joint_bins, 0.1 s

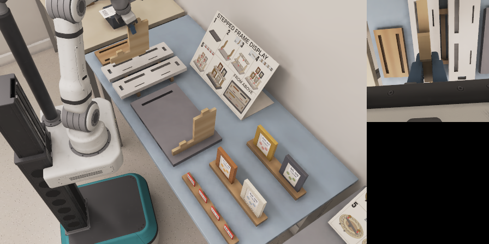R joints -60 11 110 -9 48 49, 331 414 246, 20 11 -97, 29 -96 -5, 12. Torso joints 510. Base. Camera 205 -872 1252, 16 58 -80, 96 -27 0

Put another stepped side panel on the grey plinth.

138 123 134 133 127 115 1 128 128 128 128
